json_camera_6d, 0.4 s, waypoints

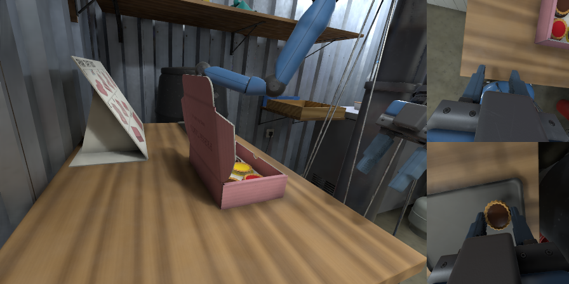R -104 -115 950, -26 93 24, -37 -33 87, 46. L 288 56 340, -48 85 21, -32 -40 86, 45. Base. Camera 1068, 7 -94 -32
{"right": {"position": [-0.104, -0.115, 0.950], "rotation": [-0.894, -0.134, -0.428, -0.368, -0.329, 0.870], "gripper": 0.046}, "left": {"position": [0.288, 0.056, 0.340], "rotation": [-0.813, -0.347, -0.467, -0.321, -0.401, 0.858], "gripper": 0.045}, "base": [0.000, 0.000, 0.000]}

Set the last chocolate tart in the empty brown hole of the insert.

{"right": {"position": [-0.080, -0.151, 0.883], "rotation": [-0.894, -0.134, -0.428, -0.367, -0.329, 0.870], "gripper": 0.045}, "left": {"position": [0.288, 0.056, 0.340], "rotation": [-0.813, -0.347, -0.467, -0.321, -0.401, 0.858], "gripper": 0.045}, "base": [0.000, 0.000, 0.000]}
